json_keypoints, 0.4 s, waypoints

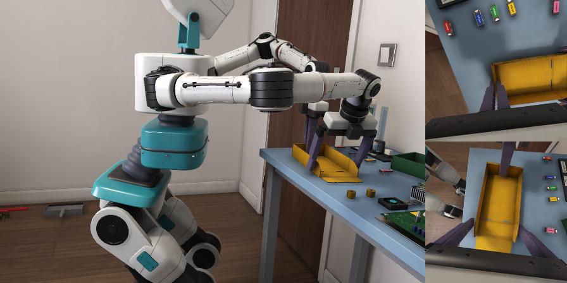R 519 -123 28, -9 37 -92, 97 23 0, 126. L 476 55 25, 0 0 -100, 23 -97 0, 6. Base. Camera 259 -1160 328, -8 97 -24, 99 10 5
{"right": {"points": [529.4, -168.3, 138.4, 447.8, -140.3, 27.5, 590.0, -106.3, 27.9]}, "left": {"points": [475.5, 54.9, 144.8, 478.7, 42.6, 24.8, 472.6, 67.9, 24.9]}, "base": [0.0, 0.0, 0.000]}

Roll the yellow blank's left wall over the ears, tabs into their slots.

{"right": {"points": [532.8, -180.8, 141.9, 451.8, -157.4, 29.5, 593.9, -123.3, 29.2]}, "left": {"points": [475.9, 55.0, 143.8, 478.8, 42.5, 23.8, 472.6, 68.2, 23.8]}}
